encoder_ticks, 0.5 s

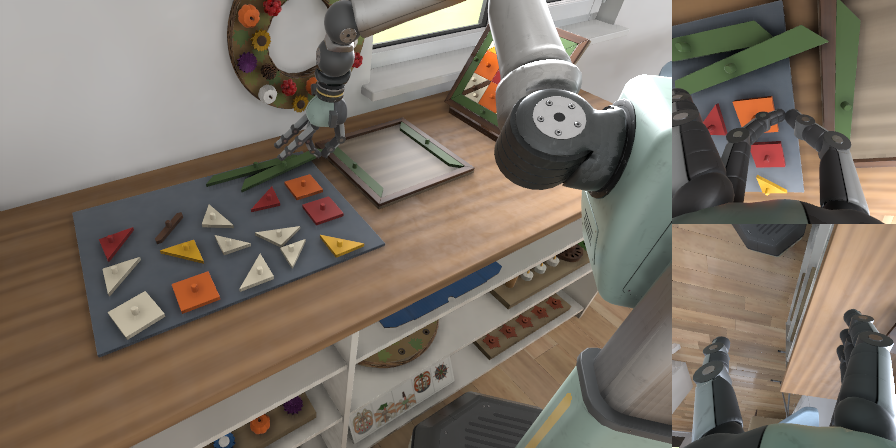R joints 144 31 -115 119 -73 42 113, 424 -139 247, -1 -1 -100, 47 88 -1, 126, tips 0 -75 145, 23 74 147, 0 74 147, -23 74 147. L joints 118 9 105 106 57 16 -89, 356 627 79, 2 12 -99, 50 -86 -10, 0, tips 0 10 144, 23 -100 132, 0 -5 146, -23 -100 132. Torso joints 674. Base. Camera -505 401 646, 73 15 -67, 23 -97 3
3685,2400,736,3406,1222,2526,3329,126,0,-75,145,23,74,147,0,74,147,-23,74,147,3390,2151,3243,3259,2700,2235,1035,0,0,10,144,23,-100,132,0,-5,146,-23,-100,132,674,0,0,2048

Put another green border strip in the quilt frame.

3685,2401,736,3406,1222,2525,3328,126,0,-75,145,23,74,147,0,74,147,-23,74,147,3368,2283,3210,3144,2747,2172,825,22,0,21,145,23,-104,128,0,-19,147,-23,-103,128,674,0,0,2048
